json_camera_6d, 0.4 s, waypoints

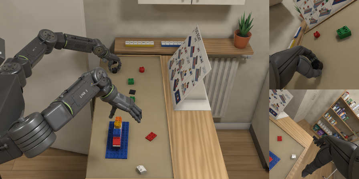R -35 97 1206, -2 77 63, 100 1 1, 81, tips 13 -10 103, 18 89 104, 3 90 105, -11 90 102, -24 88 86. L -115 -117 1942, -1 77 63, -86 31 -40, 28, tips 13 -16 105, 20 -57 106, 5 -57 106, -8 -34 55, -18 -32 50. Base. Camera 1172, 1 -77 -64
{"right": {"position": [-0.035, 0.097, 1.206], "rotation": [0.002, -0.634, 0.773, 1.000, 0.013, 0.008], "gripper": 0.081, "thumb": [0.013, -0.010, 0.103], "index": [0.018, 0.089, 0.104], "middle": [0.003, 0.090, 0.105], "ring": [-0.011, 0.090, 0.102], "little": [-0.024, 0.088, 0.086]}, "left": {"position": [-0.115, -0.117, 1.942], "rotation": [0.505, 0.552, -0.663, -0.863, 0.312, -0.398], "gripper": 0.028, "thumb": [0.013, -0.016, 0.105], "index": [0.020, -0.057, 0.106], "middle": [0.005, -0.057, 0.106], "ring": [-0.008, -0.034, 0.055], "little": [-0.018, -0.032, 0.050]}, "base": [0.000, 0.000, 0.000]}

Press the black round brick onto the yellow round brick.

{"right": {"position": [-0.035, 0.096, 1.206], "rotation": [0.002, -0.634, 0.773, 1.000, 0.013, 0.009], "gripper": 0.081, "thumb": [0.013, -0.010, 0.103], "index": [0.018, 0.089, 0.104], "middle": [0.003, 0.090, 0.105], "ring": [-0.011, 0.090, 0.102], "little": [-0.024, 0.088, 0.086]}, "left": {"position": [-0.109, -0.086, 1.865], "rotation": [0.431, 0.577, -0.694, -0.902, 0.263, -0.341], "gripper": 0.011, "thumb": [0.014, -0.031, 0.102], "index": [0.019, -0.052, 0.104], "middle": [0.005, -0.050, 0.103], "ring": [-0.008, -0.034, 0.052], "little": [-0.017, -0.032, 0.048]}, "base": [0.000, 0.000, 0.000]}
